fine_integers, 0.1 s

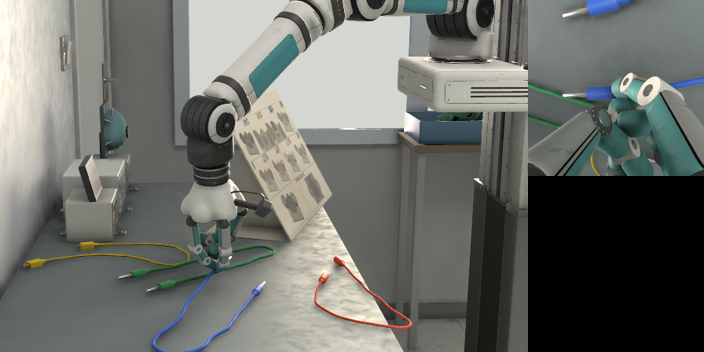R 586 424 52, -5 -17 -98, 100 1 -5, 13, tips 0 31 93, 9 -6 147, 2 7 145, 5 -2 127, 18 4 108. Base. Camera 616 1827 515, -8 -97 -22, -100 8 1
58631,42375,5237,21420,21690,-2407,1309,0,3064,9281,940,-556,14718,186,737,14508,501,-202,12668,1766,386,10814,0,0,0

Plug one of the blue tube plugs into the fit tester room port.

60520,38943,6492,19788,23056,-2328,1638,0,2743,9989,562,313,14418,262,-667,13759,770,-1061,11671,2054,650,9967,-7,7,0
